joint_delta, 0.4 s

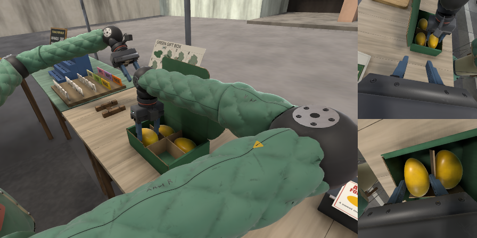R joints 103 25 -96 115 108 -84 0, 588 66 70, -13 0 -99, 99 -2 -13, 61. L joints 101 68 -85 112 131 -71 -48, 680 271 217, 0 -71 -71, -100 1 0, 46. Torso joints 461. Base. Camera 298 -484 513, 53 66 -53, 76 -65 -5

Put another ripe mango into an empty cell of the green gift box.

R506499481535417523540495 B500500500
